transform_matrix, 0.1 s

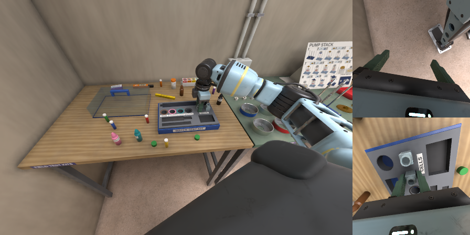R 563 -375 856, 1 0 -100, -92 39 0, 30. L 1 290 350, 33 -2 -94, -63 -75 -21, 110. Base. Camera 199 -39 1270, 62 -33 -71, -48 -88 0
right matrix: -0.386 -0.922 0.006 0.563 -0.922 0.386 0.003 -0.375 -0.005 -0.005 -1.000 0.856; gripper: 0.030
left matrix: 0.703 -0.629 0.334 0.001 -0.661 -0.750 -0.022 0.290 0.264 -0.205 -0.942 0.350; gripper: 0.110
base: 0.000 0.000 0.000

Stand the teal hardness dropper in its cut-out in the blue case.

right matrix: -0.386 -0.922 0.006 0.563 -0.922 0.386 0.005 -0.375 -0.006 -0.003 -1.000 0.857; gripper: 0.038
left matrix: 0.702 -0.629 0.334 0.001 -0.661 -0.750 -0.022 0.290 0.264 -0.205 -0.942 0.350
